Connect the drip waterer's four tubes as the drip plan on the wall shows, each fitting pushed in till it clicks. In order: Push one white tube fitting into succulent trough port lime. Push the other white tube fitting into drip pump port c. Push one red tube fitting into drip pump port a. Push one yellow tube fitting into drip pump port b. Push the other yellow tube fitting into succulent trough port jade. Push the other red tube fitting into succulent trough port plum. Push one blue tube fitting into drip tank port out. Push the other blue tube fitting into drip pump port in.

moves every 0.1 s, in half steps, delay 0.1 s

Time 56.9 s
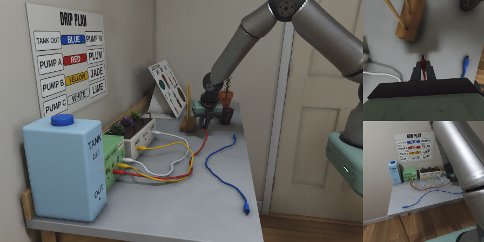C518 R522597528490590543597500524012e572481456

R421498434500446500500
R421500436500446502500
R421502436500448502500
R421506438498446500500
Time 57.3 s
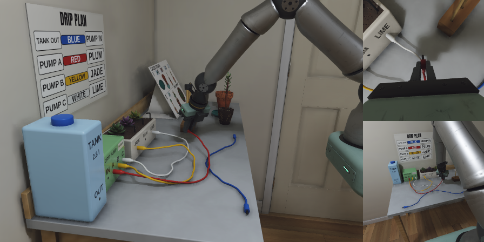C518 R505597514473590536579500561012e573479458

R423510442498446500500
R428512454500446502500
R436514463500446502500
R447514475498454500500
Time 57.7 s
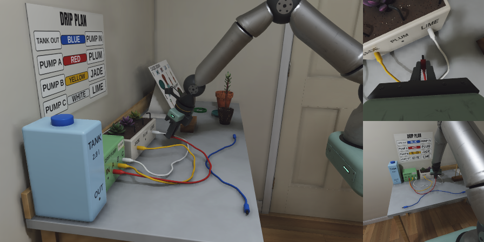C518 R487598501461590522548499588012e572483467

R459512488498464500500
R472508497500478502500
R484504501500490502500
R492500502
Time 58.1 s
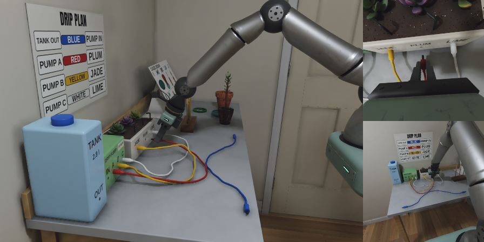C518 R478601498457590510522500597012e571489479

hold
R500500500500500500500
hold
hold
R498500500500500498500
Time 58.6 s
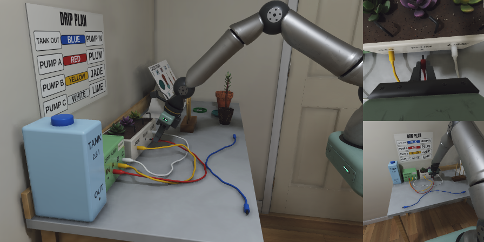C518 R477601498456589509521500598012e570490480

R494500500
R492502500498498498500
R492502502498498498500
R492500502500500498500
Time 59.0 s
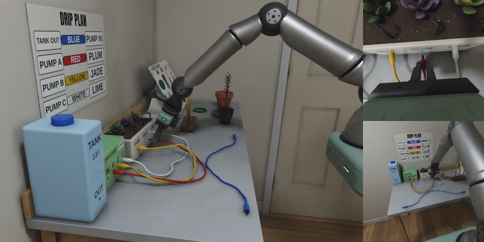C518 R476601498457590508520500598012e570491481

R492498500500500498500
R490500502
R488500503
R490502502
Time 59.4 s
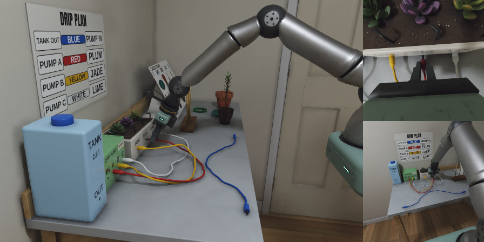C518 R473601499458591508520500598012e569493481

R490500502
R488500501
R484500501
R484500501
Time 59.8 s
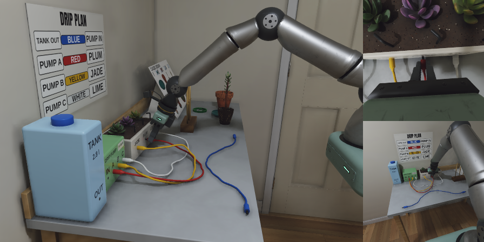C518 R472601499459591508520500598012e568495481

R484500501
R482500501
hold
hold
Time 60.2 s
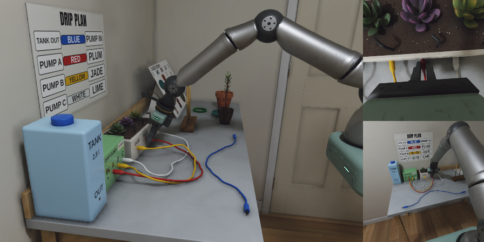C518 R470601499460591508520500598012e567496481

R496500500
R500500498
R502500498
hold
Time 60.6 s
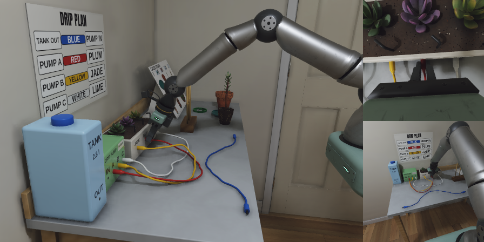C518 R470601499458591509520500598012e567496481

hold
R502500498500500500514
hold
hold
hold
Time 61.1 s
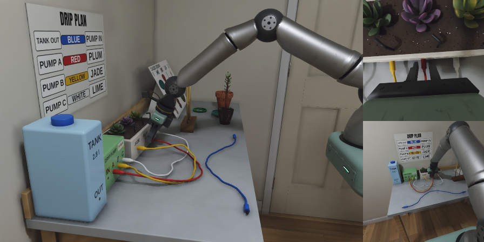C518 R470601499458590509520500598026e567496481

R502498500
R508488496
R521476489500498500500
R540468470500490500500
R557468447500478500500
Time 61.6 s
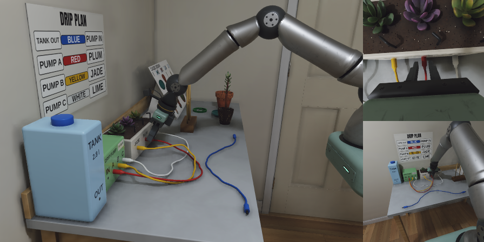C518 R472599498458590508520500598026e569492480

R570474423500464500500
R577482410500452500500
R579490402500446500500
R577494400498444500500
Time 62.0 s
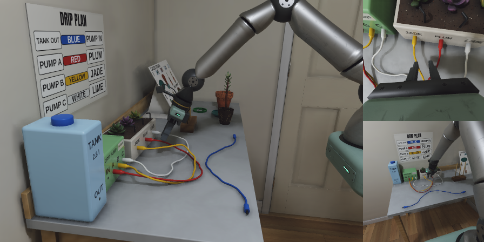C518 R487593482457590498494499600026e579479482

R577498400498442500500
R577498400498442500500
R579500396498442500500
R579502398498442500500e516504535
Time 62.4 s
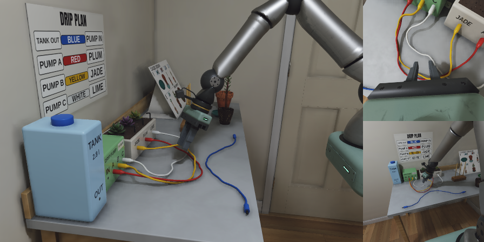C518 R504592460461590480453500588026e588474488

R579502400498442500500e509510530
R577504400498442500500e501514522
R577506398498442500500e491516514
R577506400498444500500e484518507
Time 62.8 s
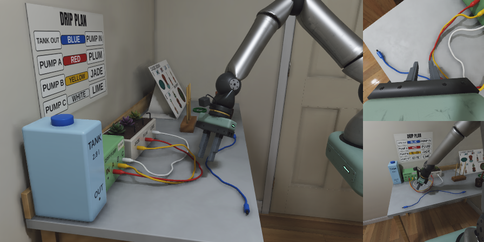C518 R521592437473590465420500560026e590475493

R577506402498446500500
R571508409498450500500
R558510425498464500500
R545512442500480500500
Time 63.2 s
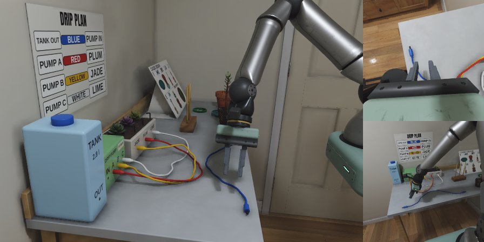C518 R537594416489589456403500523026e585479492

R528514463500490500500
R513510481
R504506494
hold
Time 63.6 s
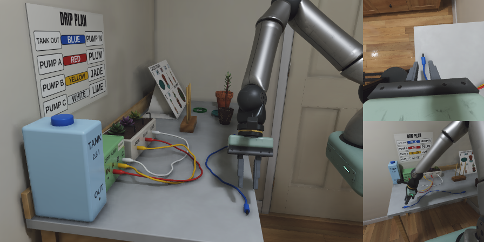C518 R544596407494589455401500513026e582479486

hold
R498508500
R498520496502500498500
R498534492
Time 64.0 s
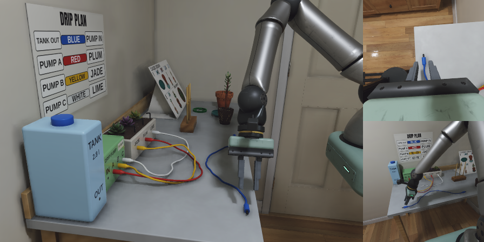C518 R544597407494589455401500513026e581479486

R498542490502500500500
R498542492502500500500
R498534496
R500524500
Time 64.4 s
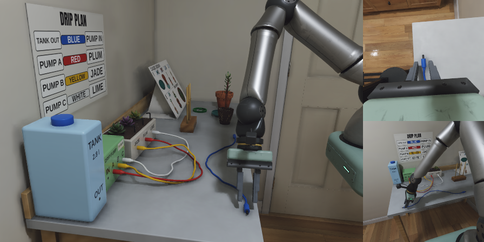C518 R544606405495590457401500513026e575483480

R500514500
R500508500
hold
hold
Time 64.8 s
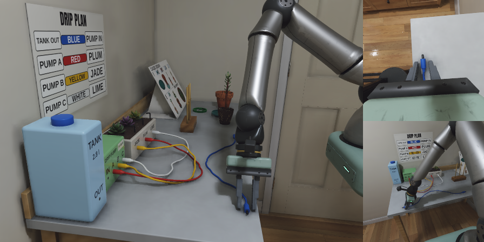C518 R543609405495590457401500513026e573485479

R500500500502500500474
hold
hold
hold
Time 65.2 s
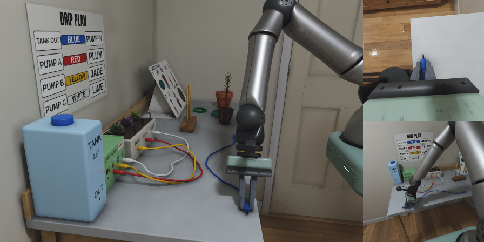C518 R543609405494590457401500513012e573484478

hold
hold
R500488500500502500500
R494474500500506500500
R474460495500518500500
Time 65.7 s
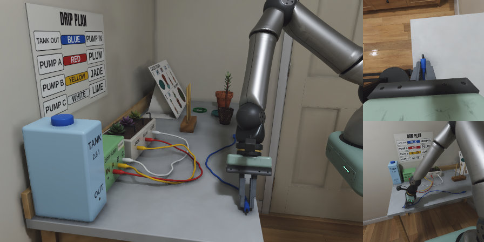C518 R543608405494590458401500514012e574484478

R450452492500532498500
R423460486500544500500
R399472485500552500500
R389482481500554500500
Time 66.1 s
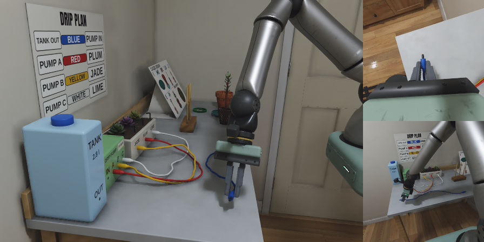C518 R530599403483590461408501540012e578477473

R389490485502554500500
R389494485502556502500
R387498484502556502500
R387502486502556500500
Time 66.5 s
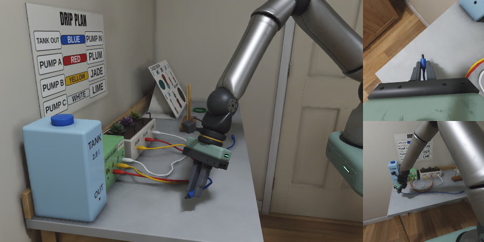C518 R505597399469591471433501574012e575477455

R388504488502556500500
R390508491502556502500
R394510491502556502500
R406514495500556500500
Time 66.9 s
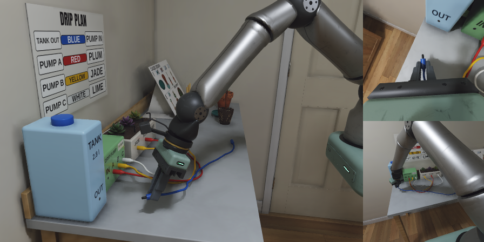C518 R481598397461591487469500595012e570486435

R420514498500554500500
R436514501502546502500
R450514504502538502500
R468510504502524502500
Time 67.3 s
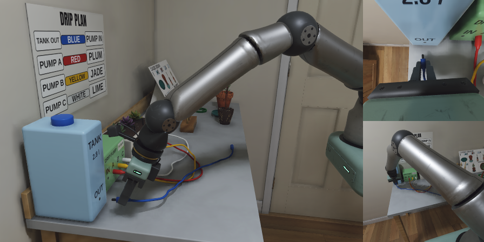C518 R464600397459591502506500600012e565501420

R482506505500510500500
R492502504500504500500
hold
hold
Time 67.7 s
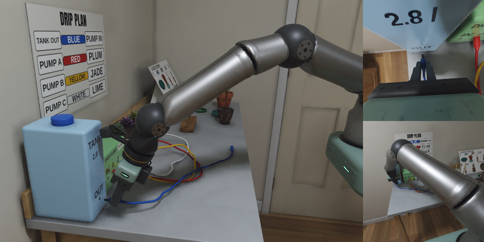C518 R461601398459591506515500599012e563508418

hold
R498500500
R496500500
R492500502
R490500504
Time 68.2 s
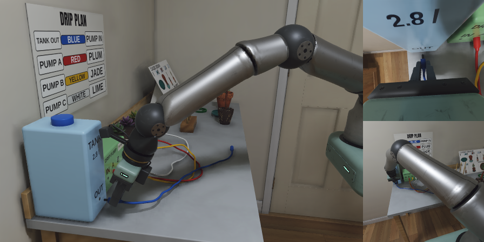C518 R460601398459591506515500599012e563509418

R490500504500502502500
R490500502
R490500500
R488500501
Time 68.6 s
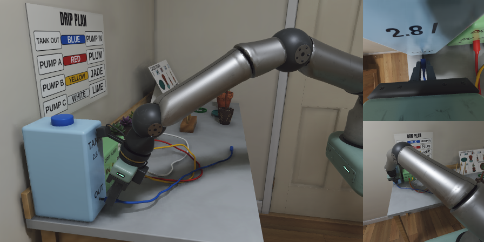C518 R458601398458590506516500599012e562511418

R488500501
R486500501
R486500501
R486500501
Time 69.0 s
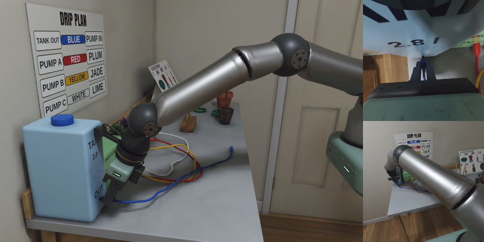C518 R456601398458591507516500599012e561514419

R482500503
R480502503
hold
R490500502
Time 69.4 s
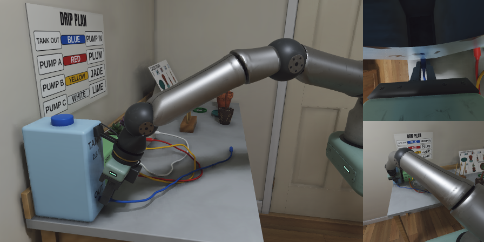C518 R455601399459591507516500599012e560517419

R494500500
R498500500
R500500500
hold
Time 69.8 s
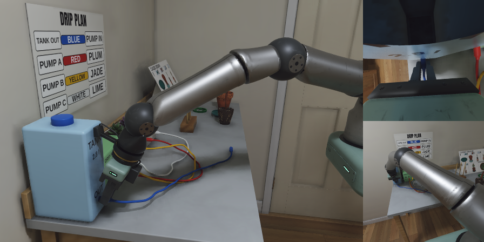C518 R455601399458591506516500599012e560516419

R502500500
hold
hold
R502500500500500500514
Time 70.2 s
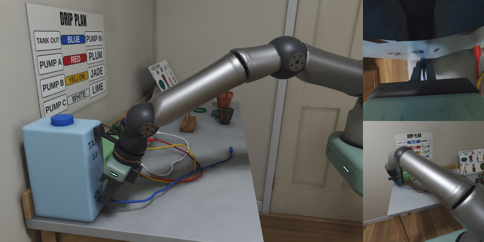C518 R455601399458590506515500599012e560515419

hold
hold
hold
R502498498
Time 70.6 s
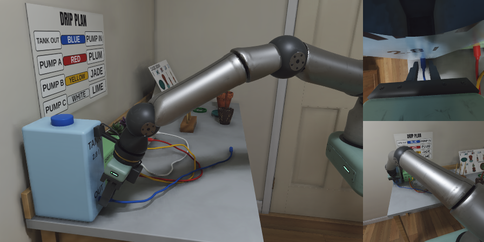C518 R455601399458590506515500599026e560515419

R508488500
R520476507
R539466522
R558464543500502500500
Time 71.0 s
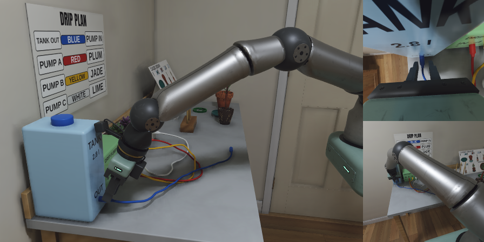C518 R458598400458590506515500599026e562510419

R573470566500508498500
R580478580500520498500
R582482588500534498500
R580486590502546500500
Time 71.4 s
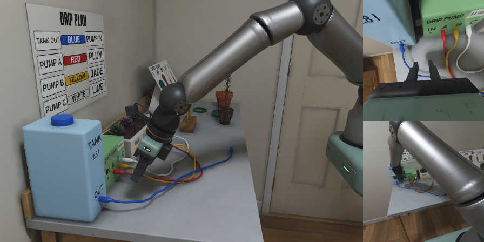C518 R474592414459590510526501597026e571490422

R580488592502554500500
R581490594500556498500e539464488
R579490596500556498500e532468494
R579492596502556498500e528476491
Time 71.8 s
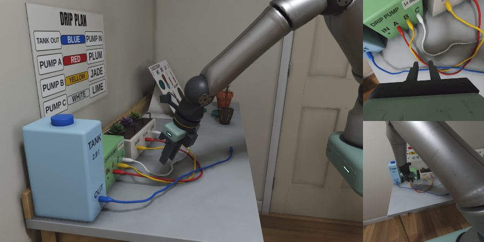C518 R493589435466591525561501579026e581479419

R582492592502556498500
R579492594500556500500
R579494594500556500500
R580496592500556498500
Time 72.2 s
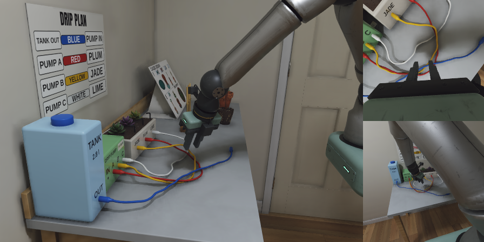C518 R511587455479591537588501547026e587473418

R580496592502554498500
R579494594502554498500
R580496590500552498500
R578498590500548500500
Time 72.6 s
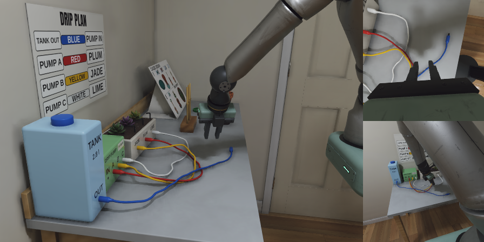C518 R529586475497591542600500508026e589471420

R576498588500534500500
R570500584500520500500
R559502571500510500500
R543506554
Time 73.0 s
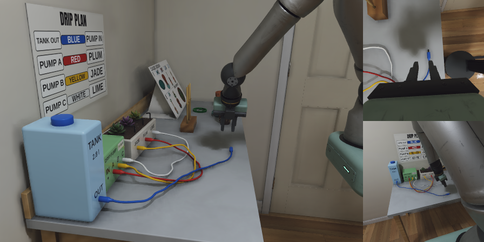C518 R545586494506591541599501485026e589468427

R526508533
R511510517
R504506506
hold
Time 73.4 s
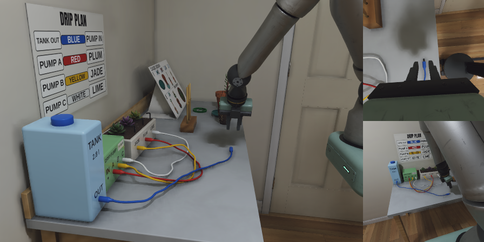C518 R550588500506591541599500485026e588467432

hold
hold
R498510496502500500500
R496522492
R496538490504502498500
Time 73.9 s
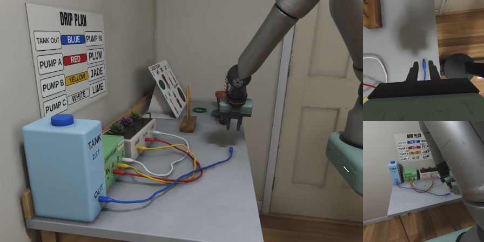C518 R550589500506591542599500485026e587468431

R498550494
R498558494
R500558498502500500500
R500550500
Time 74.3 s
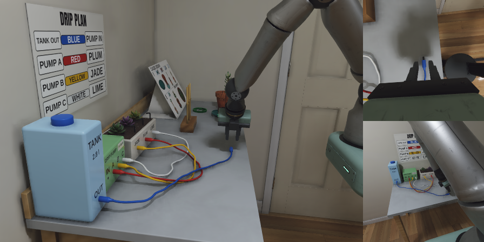C518 R549599498507590544599500484026e580475429

R500540500
R500528500
R500518498500500500500
R500508500
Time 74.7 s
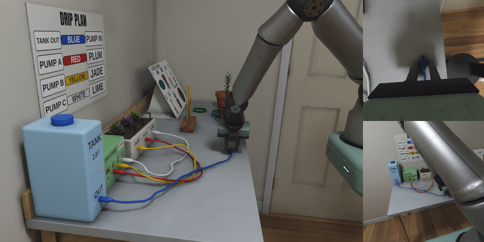C518 R549608498507589545599500484026e574482428

hold
hold
R500500500500500500474
hold
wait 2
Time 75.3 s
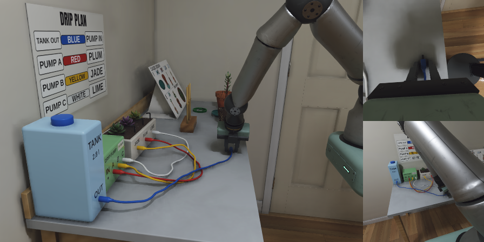C518 R549609498508589545599500484026e573483428

hold
hold
hold
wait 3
R500488500
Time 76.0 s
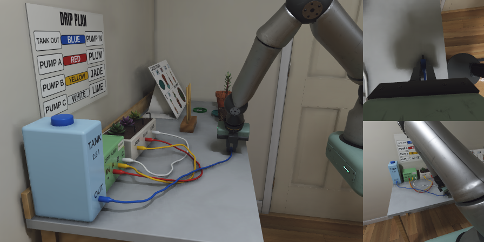C518 R549609498508589545599500484012e573483428

R496474496
R479460479
R458456458
R437462437500492500500
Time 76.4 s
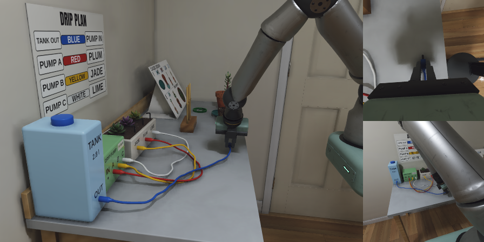C518 R546603495507589544599500484012e577480427

R424474426500482500500
R416484420500468500500
R412490418500456500500
R412492418500450500500
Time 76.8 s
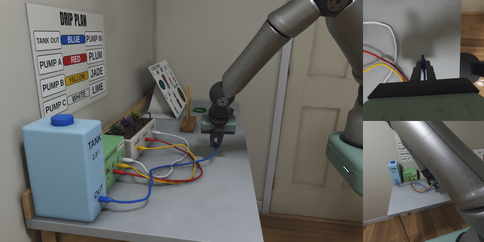C518 R529597479499589545600500502012e581479418

R410494415500446500500
R408496417500444502500
R408498417498444502500
R410500417498446500500
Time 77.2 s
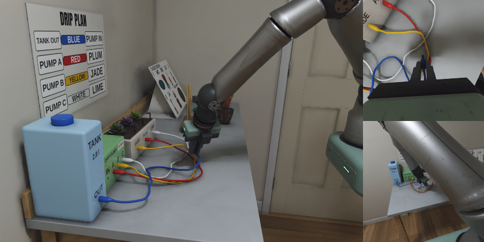C518 R509596461481589541591499542012e581481415

R410502417498446500500
R408504417498444500500
R408506419500444502500
R410506421500446502500
